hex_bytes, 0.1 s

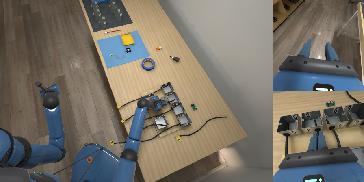R 268 995 362, 77 58 25, 35 -7 -93, 7. L -507 886 421, -46 57 68, 83 0 56, 48. Base. Camera 1048, 6 91 41, 100 -6 0

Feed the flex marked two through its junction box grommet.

8268177FA7AF7E084EEA28008008008008008007C6800800800
